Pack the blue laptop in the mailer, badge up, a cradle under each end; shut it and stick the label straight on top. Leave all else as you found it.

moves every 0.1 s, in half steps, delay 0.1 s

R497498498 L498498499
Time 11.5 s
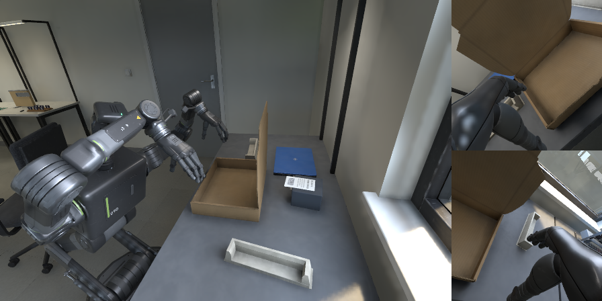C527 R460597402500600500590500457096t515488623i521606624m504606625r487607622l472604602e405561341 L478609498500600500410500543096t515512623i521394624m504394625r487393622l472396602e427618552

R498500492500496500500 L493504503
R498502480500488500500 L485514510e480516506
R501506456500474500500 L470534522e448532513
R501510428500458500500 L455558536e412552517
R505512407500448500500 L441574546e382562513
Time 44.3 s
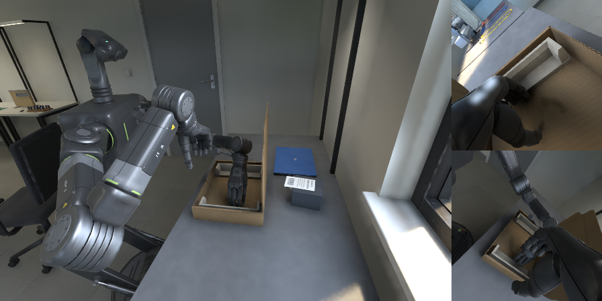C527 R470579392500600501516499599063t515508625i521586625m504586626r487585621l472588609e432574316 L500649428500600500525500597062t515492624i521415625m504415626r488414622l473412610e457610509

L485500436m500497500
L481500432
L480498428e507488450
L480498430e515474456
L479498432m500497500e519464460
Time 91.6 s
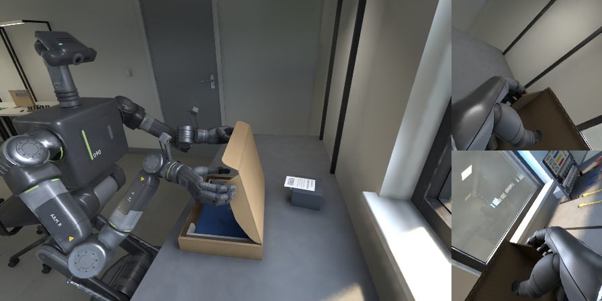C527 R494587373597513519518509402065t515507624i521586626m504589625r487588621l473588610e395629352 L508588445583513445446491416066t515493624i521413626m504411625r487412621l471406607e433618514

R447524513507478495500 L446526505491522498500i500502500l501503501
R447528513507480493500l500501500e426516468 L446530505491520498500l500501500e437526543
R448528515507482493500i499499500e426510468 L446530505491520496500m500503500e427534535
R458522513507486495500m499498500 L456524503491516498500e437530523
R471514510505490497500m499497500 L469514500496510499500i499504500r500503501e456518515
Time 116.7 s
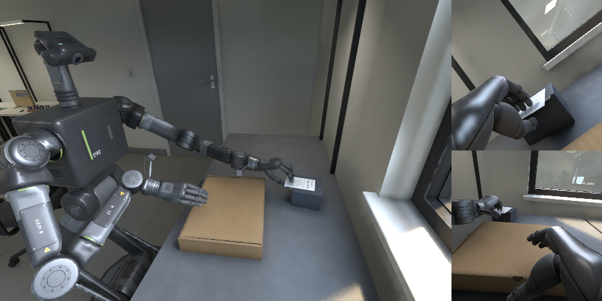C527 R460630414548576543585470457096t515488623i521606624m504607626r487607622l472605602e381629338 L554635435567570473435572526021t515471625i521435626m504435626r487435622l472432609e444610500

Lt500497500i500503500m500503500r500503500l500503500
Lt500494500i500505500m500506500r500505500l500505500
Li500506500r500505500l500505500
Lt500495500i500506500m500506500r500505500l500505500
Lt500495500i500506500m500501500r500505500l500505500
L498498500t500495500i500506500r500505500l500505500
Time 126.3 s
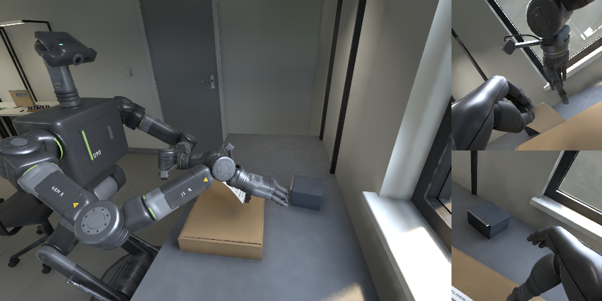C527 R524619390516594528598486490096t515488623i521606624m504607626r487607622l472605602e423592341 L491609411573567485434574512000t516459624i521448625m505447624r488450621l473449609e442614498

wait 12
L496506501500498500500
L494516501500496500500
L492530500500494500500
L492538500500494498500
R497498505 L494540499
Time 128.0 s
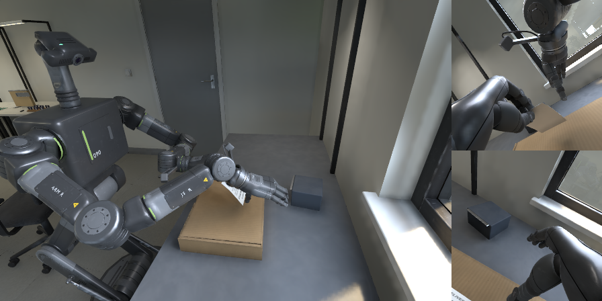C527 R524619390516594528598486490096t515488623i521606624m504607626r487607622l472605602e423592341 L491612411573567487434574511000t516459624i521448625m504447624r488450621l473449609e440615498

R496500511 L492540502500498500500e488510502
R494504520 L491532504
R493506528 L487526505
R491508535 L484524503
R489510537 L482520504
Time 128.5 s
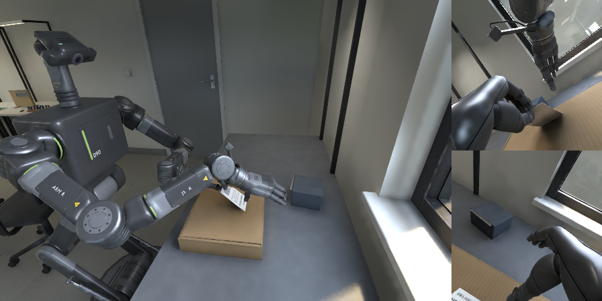C527 R523619392516594528598486490096t515488623i521606624m504607626r487607622l472605602e423592343 L489621411574567489434574510000t516459624i521448625m504447624r488450621l473449609e437619498

R487514537 L482520504
R487516537 L482520504
R486518533 L484520503
R488522531 L484522503
R487524527 L484524503
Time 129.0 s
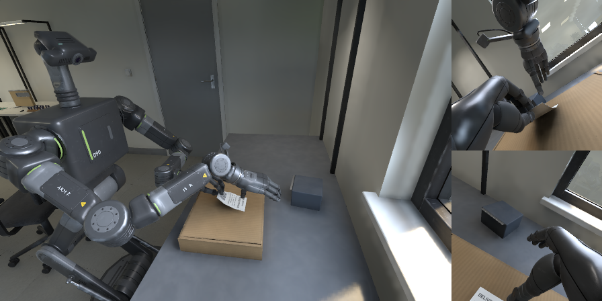C527 R521624402516594528598486490096t515488623i521606624m504607626r487607622l472605602e424595346 L485627412573567489434574510000t516459624i521448625m504447624r488450621l473449609e434622499

R488524523 L486524503e495506505
R488528513 L488522502
R491530508 L490518502
R495530503 L492510502
R496528503
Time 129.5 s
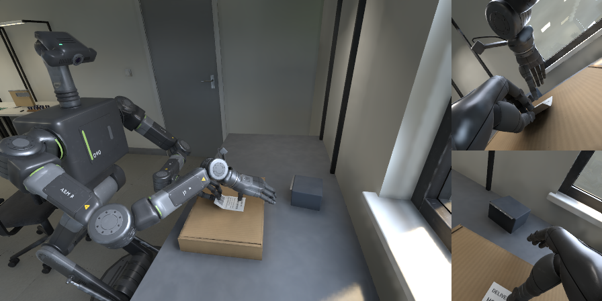C527 R518631406516594528598486490096t515488623i521606624m504607626r487607622l472605602e423600348 L482633412574567489434574510000t516459624i521448625m504447624r488450621l473449609e432624500

R496522501 Li499508497m500502500
R498512500
hold
hold
Rt499501500
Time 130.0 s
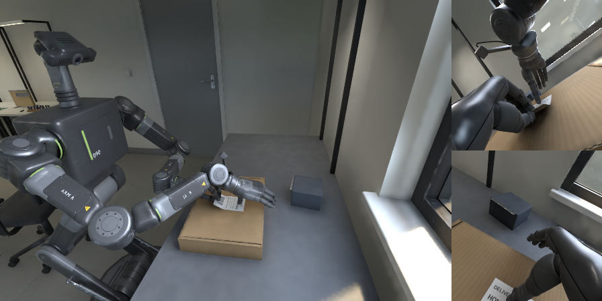C527 R518635407516594529599486490096t516487623i521606624m504607626r487607622l472605602e422601349 L482634412574567489434574510000t516459624i521448625m504447625r487450621l473449609e431624500

hold
hold
Rt499502501
hold
hold
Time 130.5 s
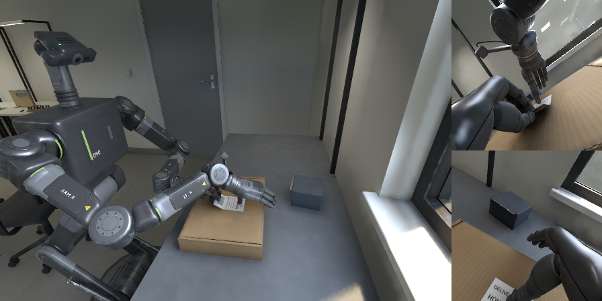C527 R518635407515595529599487490096t516487623i521606624m504607626r487607622l472605602e422601349 L482634412573567489434574510000t516459624i521448625m504447625r487450621l473449609e432624500

hold
Rt499502501
Lt500491497i499507497r501502499
Lt500496499i500503499m500501500r500501500
Rt499503501 Lt500501500i500499500m500499500r500499500
Rt498503501 Lt500501500l500499500
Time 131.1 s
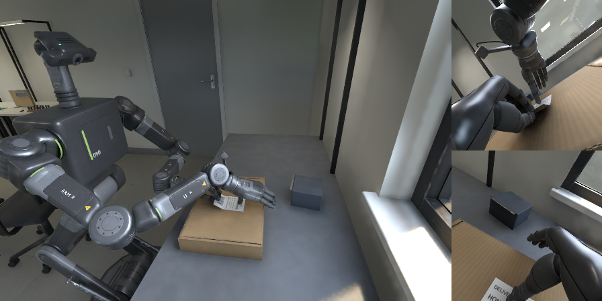C527 R518635407515595529599487490096t516487623i521606624m504607626r487607622l472605602e422601349 L482634412573567489434574510000t515460624i521448625m504447625r488450621l473449609e431624500

Lt500502500i500498500m500498500r500497500l500497500
R496508501 Lt500502500i500497500m500497500r500497500l500496500
Lt500505500i500495500m500495500r500494500l500494500
Lt500510500i500491500m500492500r500491500l500488500
Lt500511499m500493500r500490501
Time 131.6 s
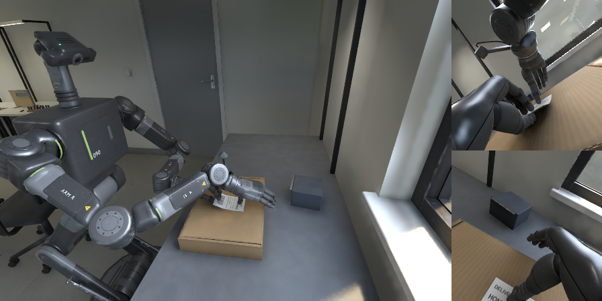C527 R518635407515595529599487490096t515488623i521606624m504607626r487607622l472605602e422601349 L482634412573567489434574510004t515463624i521444625m504443625r488446621l473445609e431624500

Lt499510499
L494498501t499508500l500497500
hold
Ll500499500
L490500502
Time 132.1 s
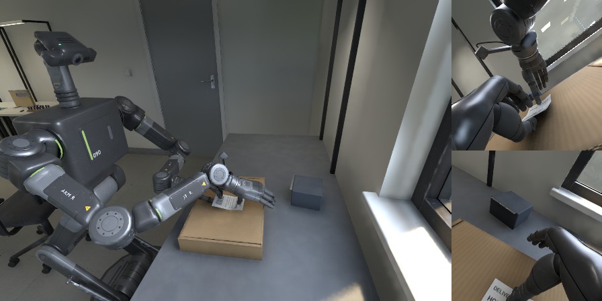C527 R518635407515595529599487490096t515486622i521606624m504607626r487607622l472605602e422602349 L482634412574567489434574509019t516471623i521437625m504436625r488436622l473434609e432624500

Rt498505501 L482498504t499505502
L471496510500502500500
Rt498506502 L463494518502504500500
L469490537502512500500
L479488557500522502500t499502501e500470592
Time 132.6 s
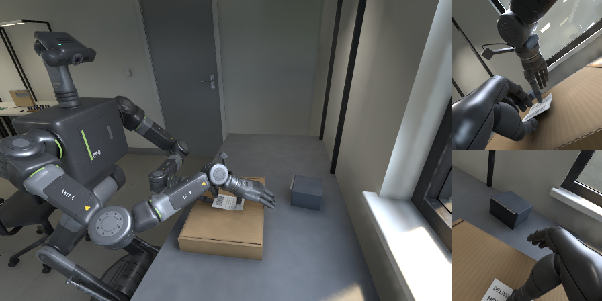C527 R518635407515595529599487490096t515486622i521606624m504607626r487607622l472605602e422601349 L477633414573567488434574510021t515473624i521437625m504436625r488436622l473434609e430625502

Rt498507502 L498486570502526508500t500499500e507446615
Rt497507502 L510486571505528513500t500496499e507430617
L521490565511526522500t501495499e508424602
L527496556514522528500e511422584
L531498551515520532500t500498500
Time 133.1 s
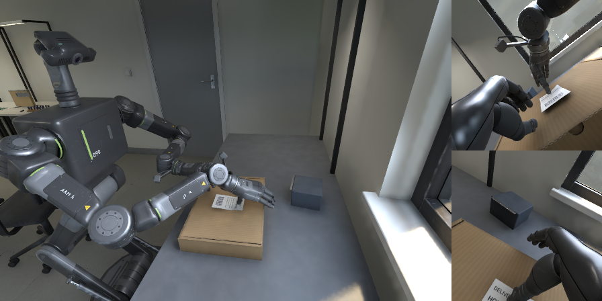C527 R518635407515595529599487490096t515487623i521606624m504607626r487607622l472605602e422601349 L476631429563574476432568527020t515472624i521437625m504436625r488436622l473434609e431612527

Rt499507502 L532498549515520534500
L528500547515518532500
Rt499508502 L525506544514516528500
R500506498 L518514531510512520500
L511522516505508513500
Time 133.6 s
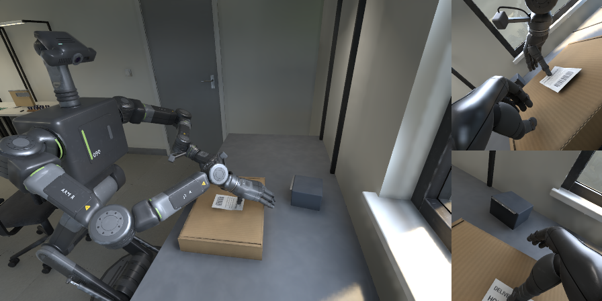C527 R518635407515595529599487490096t515487623i521606624m504607626r487607622l472605602e422601349 L483632442538590478423543547018t515470624i521437625m504436625r488436622l473434609e432593542

R494506499t499509503 L503522505
R484506501 L500516502
R470506504 L500514500
R456508507 Lt500503501
R449512508t501499500e475518475 Lt500504501
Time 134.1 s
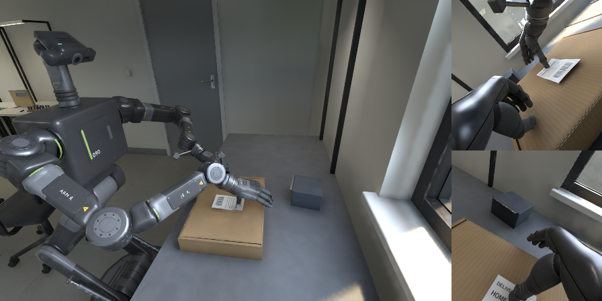C527 R515634408516595529599487490096t513495625i521606624m504607626r487607622l472605602e421602348 L483635444531592478422538550015t515467623i521437625m504436625r488436622l473434609e432591544

R445512509t501495499e474518473 Lt500505501
R442514507t501491498 Lt499506502
R441516510t500485496 Lt499506502
R449514508t498484495 Lt499507502
R456510507t497487495
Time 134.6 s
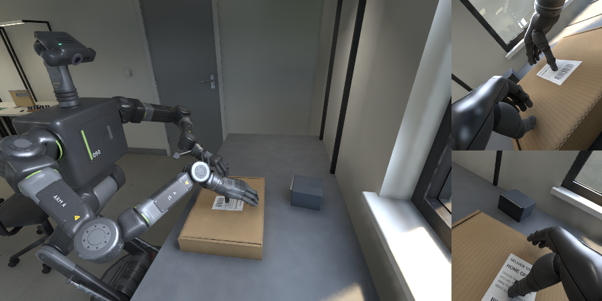C527 R502635410516594529599486490095t517496625i521606624m504607626r487607622l472605602e415606342 L483635444531593478422538550015t515467624i521437625m504436625r488436622l473434609e432591544

R472498504t498490496 Lt499508502
R484484501t499494498 L502510500
R492462491t501499500 L502504500t499509502
R492446479t501504502 L502496500
R483442456t501505502 L500482502t499509502
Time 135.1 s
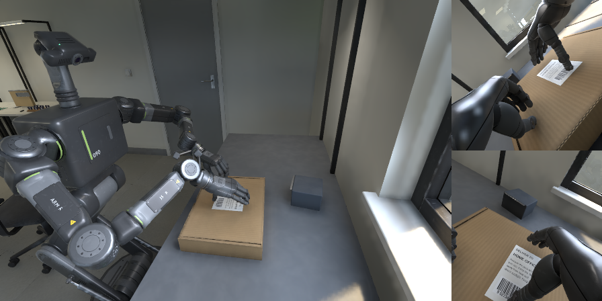C527 R495632411516595528599486490096t516482621i521606624m504607626r487607622l472605602e413607340 L484635444531593479422538550016t515468624i521437625m504436625r488436622l473434609e432591544

R473444436t499504502e478468443 L497464505t499508501e505476507
R466448413e463466428 L496446519t500501500
R462450402e450464422 L497436535t500495499
R461454396 L500434553t500494499
R462458400 L500434559
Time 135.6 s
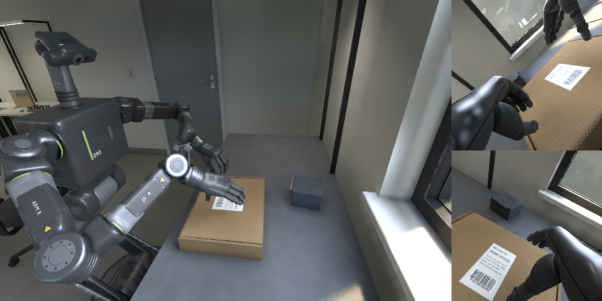C527 R490620396516595528598486490096t515487623i521606624m504607626r487607622l472605602e406600326 L484627447531593479422538550024t515476626i521437625m504436625r488436622l473434609e431584548

R469470416 L500446551
R478478441 L499460537
R487488468 L500478520
hold
hold
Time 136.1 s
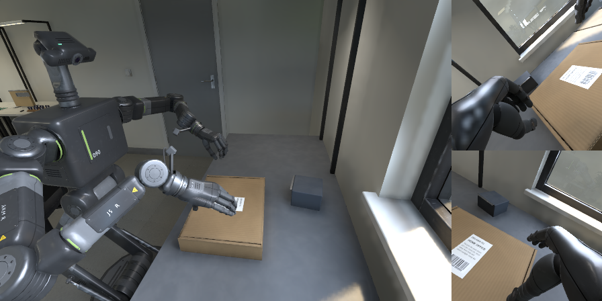C527 R483612375517594528598486490096t515488623i521606624m504607626r487607622l472605602e394594314 L484614459532592479422538550019t515471625i521437625m504436625r488436622l473434609e423575556

hold
hold
hold
L498500498
hold
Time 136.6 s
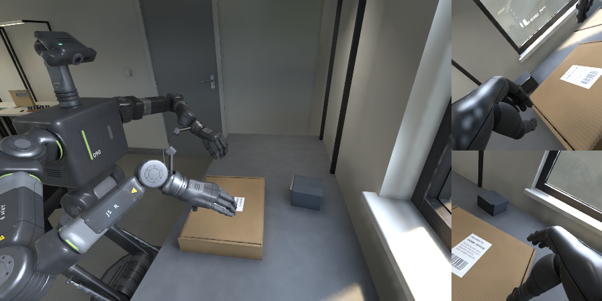C527 R483612375516594528599486490096t515488623i521606624m504607626r487607622l472605602e394594313 L484614459531593479422538550019t515471625i521437625m504436625r488436622l473434609e423575556

hold
hold
hold
hold
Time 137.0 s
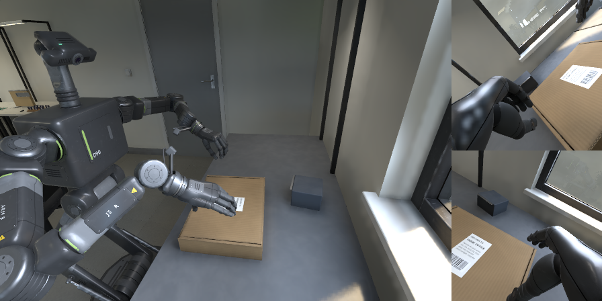C527 R483612375516594528599486490096t515488623i521606624m504607626r487607622l472605602e394594313 L484614459531593479422538550019t515471625i521437625m504436625r488436622l473434609e423575556

hold
hold
hold
hold
hold
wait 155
done
